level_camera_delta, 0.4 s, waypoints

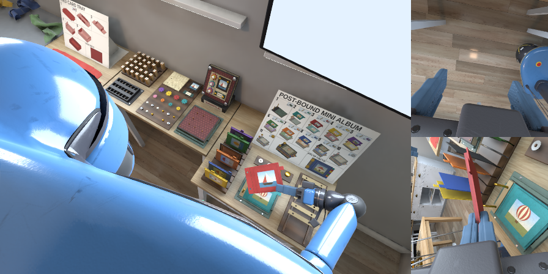R 288 773 191, -78 50 38, 61 74 28, 5. L -467 738 502, 0 100 0, 84 0 -54, 94. Base. Camera 938, 0 88 47, 100 0 0

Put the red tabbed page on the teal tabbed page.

R505525463491532539495 L500500500 B500500500
